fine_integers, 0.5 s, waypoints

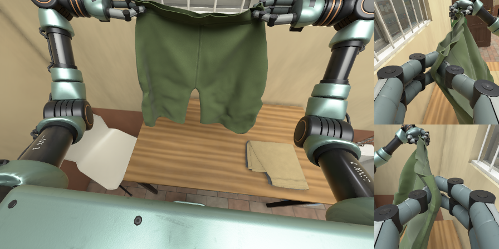R 633 -145 689, 18 98 -9, 97 -16 17, 0, tips 0 -8 146, 12 3 147, -12 4 147. L 636 203 689, 24 -97 -9, -94 -21 -25, 0, tips 0 7 146, 12 -4 147, -12 -3 147. Base. Camera 131 8 831, 56 6 -83, 10 -99 0
63338,-14470,68862,-13301,-13200,-14097,0,0,-834,14618,1152,327,14747,-1151,449,14689,63628,20263,68899,13452,-13614,15111,0,0,734,14604,1151,-357,14736,-1152,-349,14728,0,0,0

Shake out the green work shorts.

58659,-14484,60308,-13375,-13205,-14139,0,0,1679,13149,1151,-1752,13671,-1151,-1442,13666,58970,20343,60410,13521,-13620,15166,0,0,-1779,13127,1151,1678,13627,-1152,1688,13628,-10,2,2
